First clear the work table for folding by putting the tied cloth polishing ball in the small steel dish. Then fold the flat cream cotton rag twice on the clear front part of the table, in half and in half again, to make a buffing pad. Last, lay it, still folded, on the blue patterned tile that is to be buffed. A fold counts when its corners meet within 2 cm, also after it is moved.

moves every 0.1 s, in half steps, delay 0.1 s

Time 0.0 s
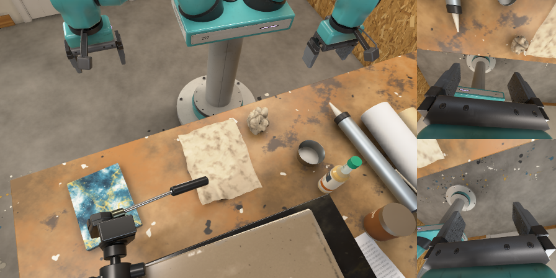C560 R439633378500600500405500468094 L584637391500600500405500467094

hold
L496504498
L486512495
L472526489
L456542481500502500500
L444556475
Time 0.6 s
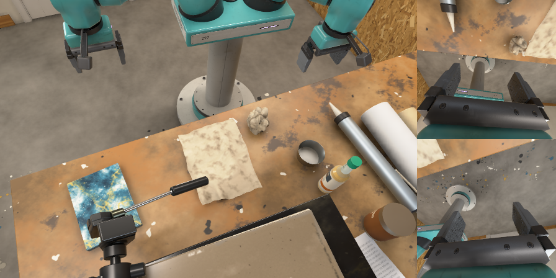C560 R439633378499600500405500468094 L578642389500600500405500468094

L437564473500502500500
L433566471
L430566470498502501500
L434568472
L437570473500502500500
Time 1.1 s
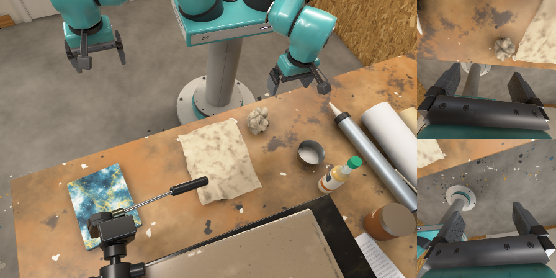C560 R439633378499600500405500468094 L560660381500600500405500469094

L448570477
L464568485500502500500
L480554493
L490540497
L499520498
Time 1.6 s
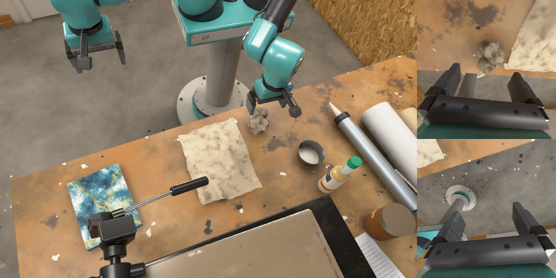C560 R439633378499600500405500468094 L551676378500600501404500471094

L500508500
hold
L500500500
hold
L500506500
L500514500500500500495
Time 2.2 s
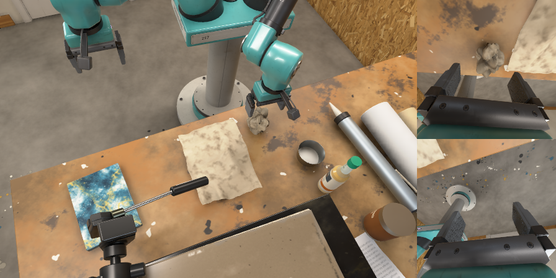C560 R439633378500600500405500468094 L551677377500600500404500471094

L499528498
L497542500500500500497
L497544500
L497538500498500501460
L499524498498500501460
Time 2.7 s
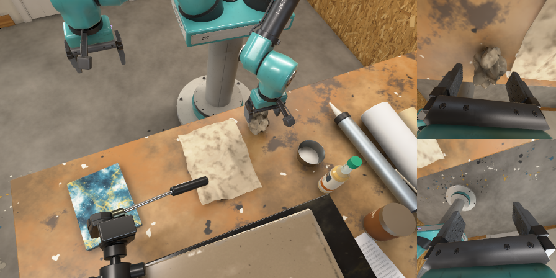C560 R439633378500600500405500468094 L551687377500600500404500471082

L500512500500500500460
L500504500500500500461
L500504500
L500504500
L500504500
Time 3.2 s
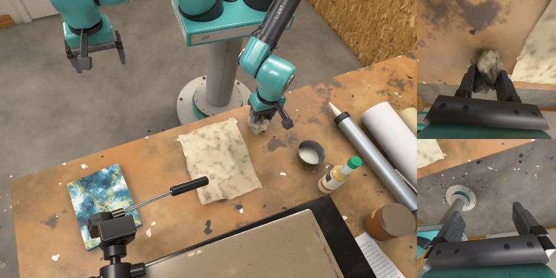C560 R439633378500600500405500468094 L551690377499600500404499471034

L500504500
L500506500
L500506500
hold
L500498500
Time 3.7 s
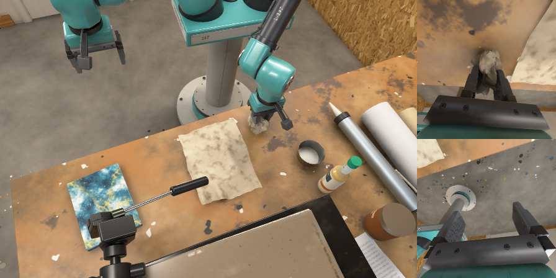C560 R439633378500600500405500468094 L551690377500600500404500471031

L500486500500500500497
L503464498
L506442495
L518434487
L522454483
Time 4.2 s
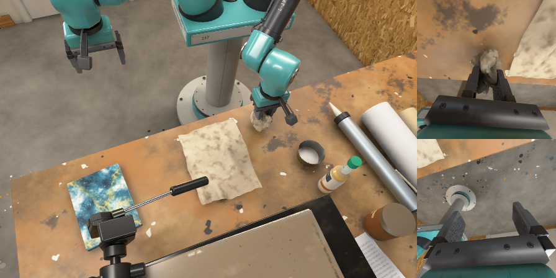C560 R439633378500600500405500468094 L552679376500600500404499471029

L514484489
hold
L498500501
L505498496500500500494
L514498489
L529498478
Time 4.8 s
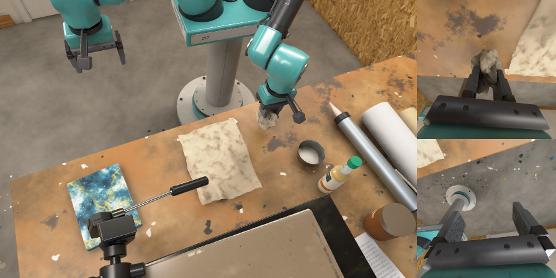C560 R439633378500600500405500468094 L555677374499600500404499471029

L549494463
L567492449
L577490442
L580490440500500500496
L583490437499500498490
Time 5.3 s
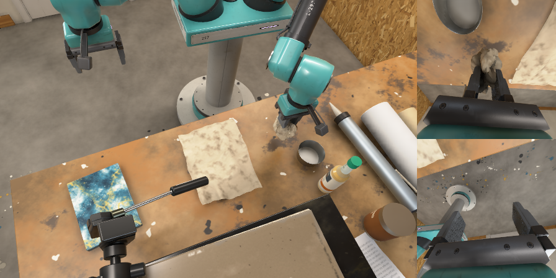C560 R439633378500600500405500468094 L571675362499600500404499471023

L578496441
L556506458500500500506
L526506481
hold
L499500498499500498500
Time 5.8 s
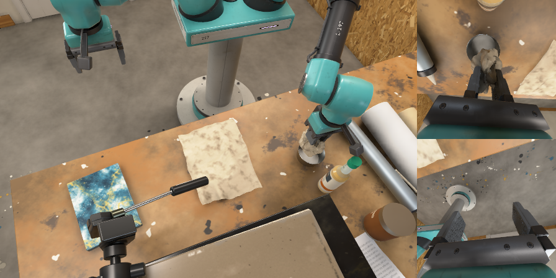C560 R439633378500600500405500468094 L585675351499600500404499471025

L500500500
hold
L500500500
L500502500500500500493
R509506498 L505508496
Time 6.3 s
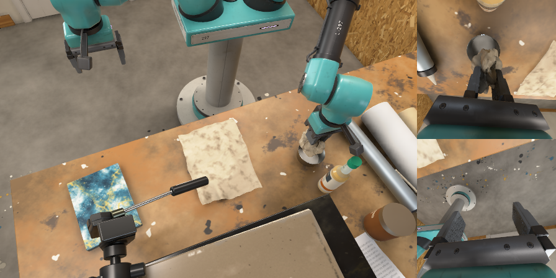C560 R439633378500600500405500468094 L585675351500600500404500471025

R521512494 L508514491
R538524487 L512528486
R555534483 L514538485
R572546479 L512546489
R578550477 L505544496500500500496
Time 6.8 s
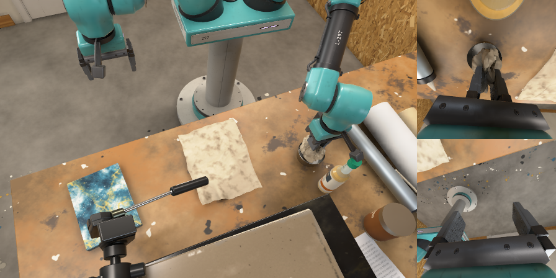C560 R447638375499600500405500468094 L588681348500600500404500471020

R579552475 L500538500500500500509
R580550477 L498528501500500500540
R580552477 L498514501500500500540
R584554475 L500504500500500500540
R581552474499502498500 L500498500500500500535
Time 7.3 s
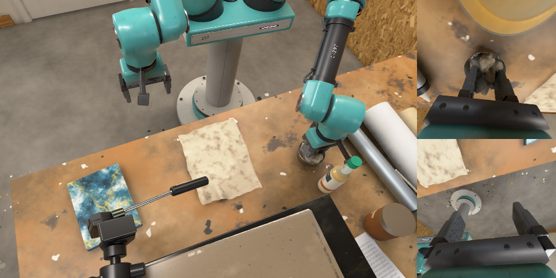C560 R471653368499600500405499468094 L588689348500600500404500471044

R581552474
R582552476 L500496500
R582552476
R582552476 L500496500
R579552475 L500498500
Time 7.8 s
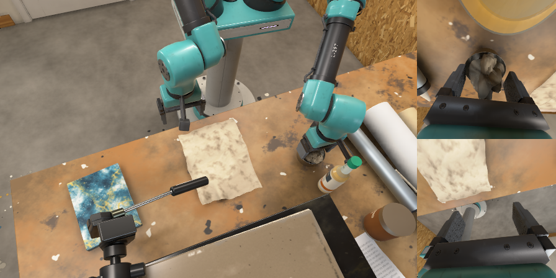C560 R491666362500600500405500469094 L588688348500600500404500471075

R580554477 L500496500
R578556477 L500496500
R567558479 L500486500
R552560486 L500474500
R531564491 L500452500
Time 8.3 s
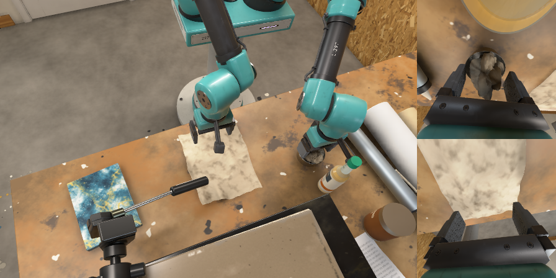C560 R512681355500600500405500469094 L588687348500600500404500471075

R514568495 L500436500
R503558498 L500440500
R500542500 L500462500
R500530500 L500480500
R501522502
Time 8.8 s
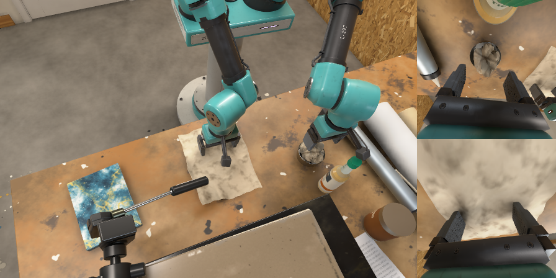C560 R516697354500600500405500469094 L588673348500600500404500471075

R501514502
hold
hold
L502510499
L502520499
L500534500
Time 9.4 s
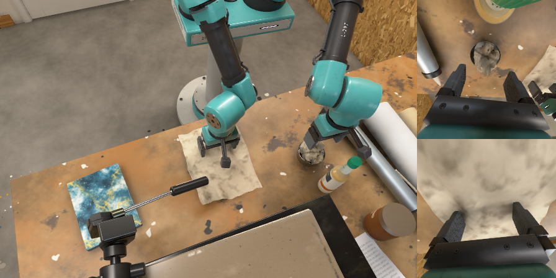C560 R516698354500600499405499469094 L588673348500600500404500471075

L500544500500500500497
L502544499500500500497
L502536499500500500460
L500520497500500500460
L499508498500500500460
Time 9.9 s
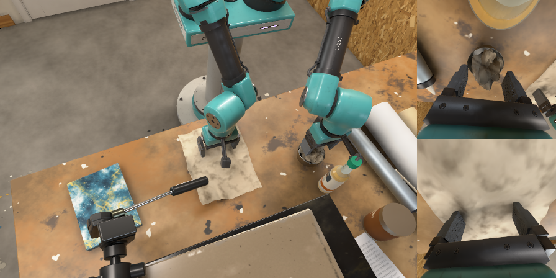C560 R516698354500600499405499469094 L589684348500600500404500471059

L500504500500500500466
L500504500
L500504500
L500504500
L500506500
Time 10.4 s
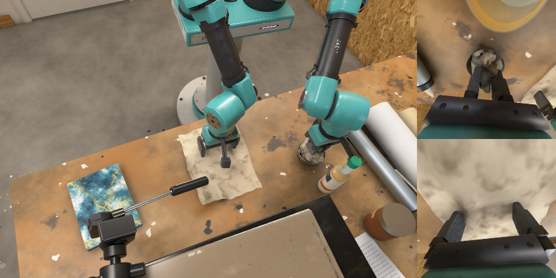C560 R516698354500600499405499469094 L589685348500600500404500471022

hold
L500504500
L500500500
L500490500
L500480500497500500500
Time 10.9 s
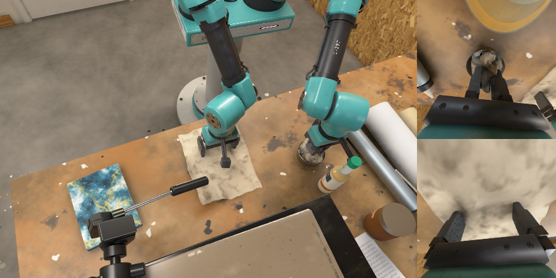C560 R516698354500600500405499469094 L589685348500600500404500471022

L500474500493500498500
L500474500486500495500
L500482497477500492500
L502490496470500490500
L503494498468500491500
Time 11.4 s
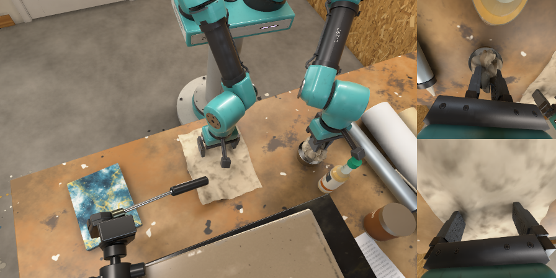C560 R516698354500600499405499469094 L589680348503599490404500471022

L502494499468500491500
L500496497474500492500
L499498498481500494500
hold
hold
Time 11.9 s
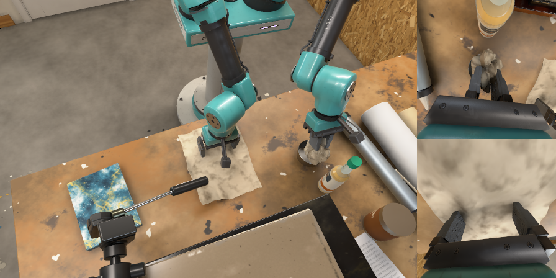C560 R516698354500600500405499469094 L589678347511593465404500471022

hold
L500508500
L500516500
L500526500
L500532500
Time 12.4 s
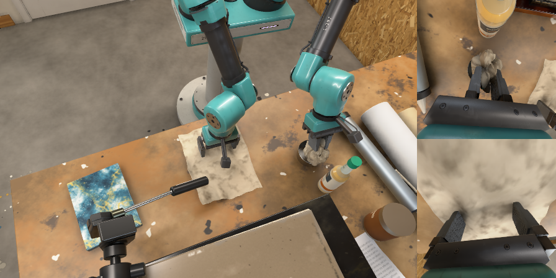C560 R516698354500600499405499469094 L589681347511593464404500470022

L498534501
L498532501
L500526503
L501520502500500500540
L500510500500500500540
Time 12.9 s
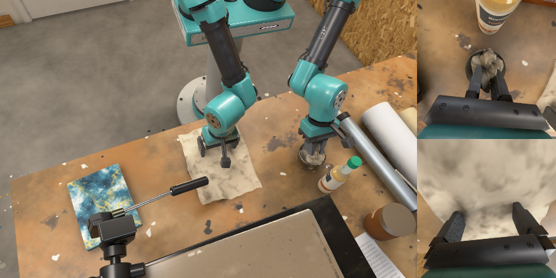C560 R516698354500600499405499469094 L589688348511593464404500470022

L500502500500500500540
L500496500500500500540
L502494499
L499494498
L500494500
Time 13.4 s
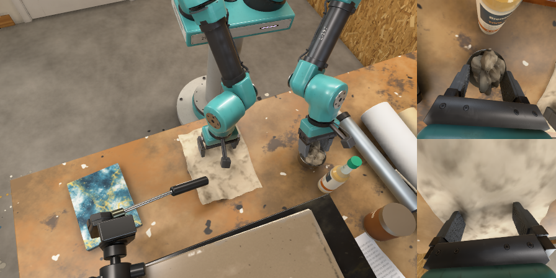C560 R516698354500600499405499469094 L589688348511593464404500470066

L500492500
L500492500
L500494500
L500492500
L500486503504500502500
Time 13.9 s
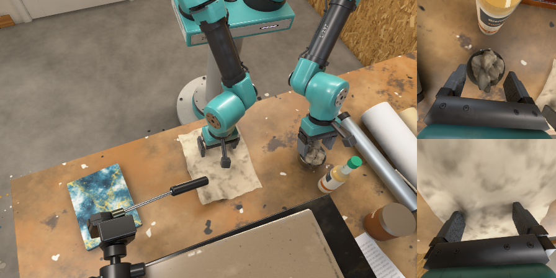C560 R516698354500600499405499469094 L589686348511593464404500471075

L498474507511500504500
L495454514519500506500
L493442520525500506500
L493450518523500508500
L494466512516500505500
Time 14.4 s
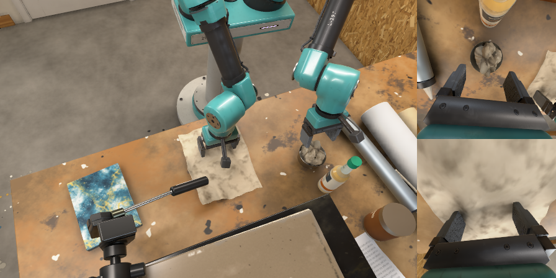C560 R516698354500600499405499469094 L588676351507597478404500471075

L498482507
L500494500503500500500
L502500499
hold
R500512503 L500500503
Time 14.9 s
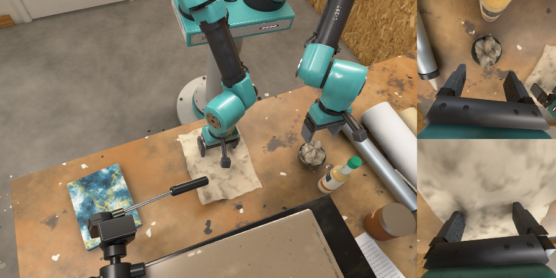C560 R516698354500600499405499469094 L587672352505598483404500471075

R502510513 L494500509499504498500
R505506526502498499500 L487500522496508495500
R509504546502496499500 L475498544494514489500
R513504563500494500500 L464498565491520484500
R515504574500492500500 L451494585486528481500
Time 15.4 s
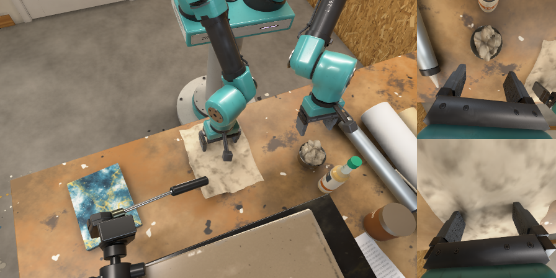C560 R518698361500600500406499467094 L583672359509597479402505478075

R515504569502492499500 L447496595484532479500
R510504553502494499500 L442494602486534478500
R505502534500496500500 L442496602486534478500
R503488518 L440496600486534478500
R499470506502498499500 L436500598486534478500
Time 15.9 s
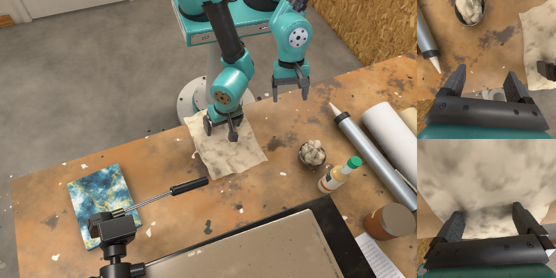C560 R521698374500600499408499462094 L568670386520590462403524507075

R484450495502496499500 L431508587485534476500
R465438487500494500500 L424516575484536472500
R436452475500492500500 L419526556484536462500
R412474466500488500500 L419534536483532455500
R398484462500484500500 L414542522483530450500
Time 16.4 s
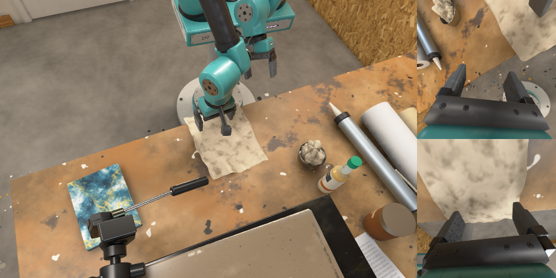C560 R510686370500600500410500457094 L548674407528576442421553531075

R398484462500484500500 L415546514484530452500
R401486462500486500500 L413546508483528455500
R404486462498486501500 L414548505483528455497
R406486466500486503500 L415550504484530452500
R416486468500486500500 L426548498482528453500
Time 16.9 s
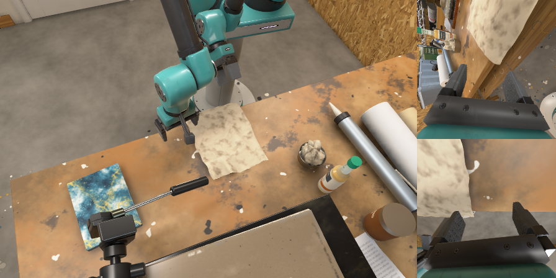C560 R483682360500600500417500444094 L525687410538550422462585537072

R439490476500490500500 L446548485481520464500
R465494487 L471544474480510477500
R482498493500498503500 L491534474485504486500
L502520479491502494500
L505510486494500499500
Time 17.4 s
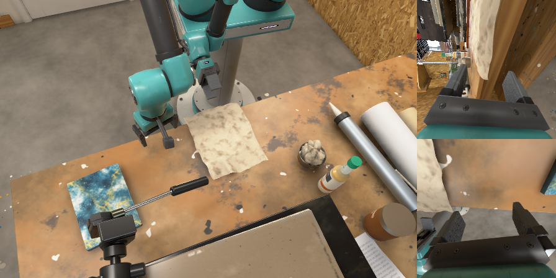C560 R471680356500600500421500439094 L515698405537527411490596525072

L502502496497500500500
hold
L500500500
L499502498
L496504488
L492506476
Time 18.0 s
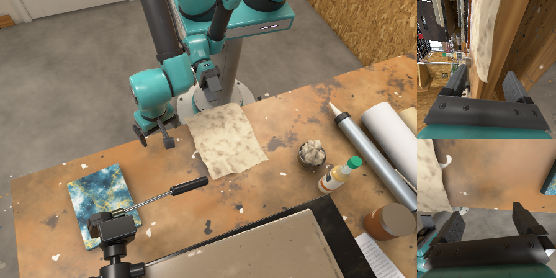C560 R471680356500600500421500439094 L515699404538526411490597524072

L488510461
L486514448500500500495
L495512441
L505508444500502500496
L512504453
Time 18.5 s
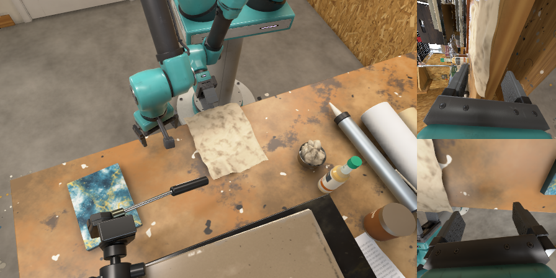C560 R471680356500600500421499439094 L513701392538526411490597524067

L510502467500500500460
L506498485500500500460
L500496500500500500460
L498494507500500500460
L498494507500500500462
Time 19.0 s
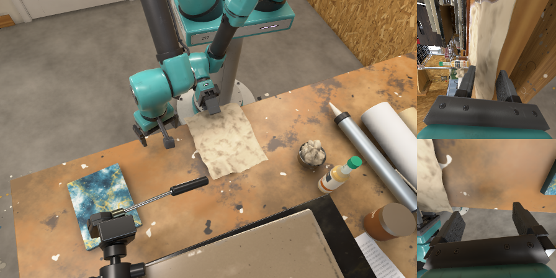C560 R471680356500600500421500439094 L515702385538526411490597524038

L498494504
L496494505
L496494505
L499494506
hold
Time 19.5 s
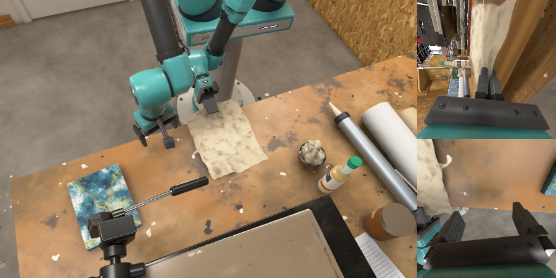C560 R471680356500600500421500439094 L514700387538526411490597524002

L500498503501500502500
L498492501508500504500
L498486504516500508500
L496476508527500512500
L496468511536500515500
